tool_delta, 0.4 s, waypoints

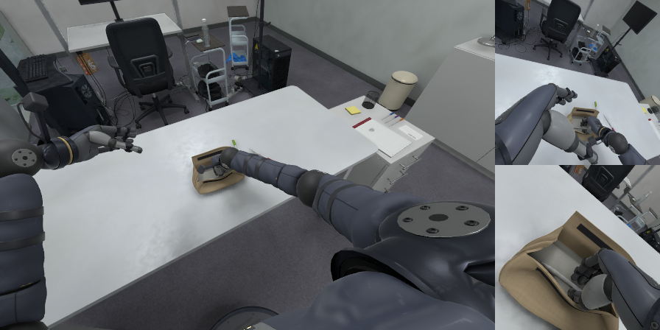R -122 731 559, -2 100 -4, -47 3 88, 14, tips 15 32 124, 21 61 125, 4 61 125, -13 62 121, -28 64 109. L -295 381 406, 80 48 36, 51 -24 -83, 96, tips 15 12 123, 21 -106 124, 4 -106 125, -13 -107 122, -28 -104 102. Camera 747, 0 76 64, 100 0 0

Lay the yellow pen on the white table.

R499501503500500500490t499502500i500498500m500493500r500493500l500493500 L500500500
